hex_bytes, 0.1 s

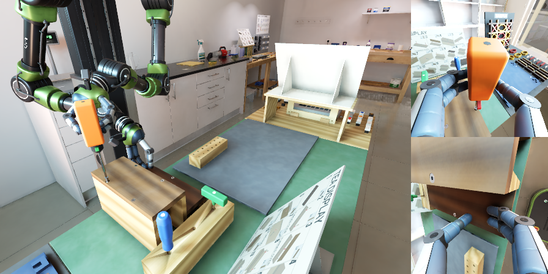R -212 432 622, 38 85 -37, -76 51 40, 26, tips 0 -22 145, 12 22 147, -12 21 147. L -281 219 482, 33 39 -86, -94 2 -35, 35, tips 0 28 145, 12 -24 144, -12 -23 144. Base. Camera 534, -1 46 89, 100 1 0

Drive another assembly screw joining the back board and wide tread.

800800800800800800AAC8008008008008008008008008008007F78067FE7FC7E9D87800800800800800800800800800800800800
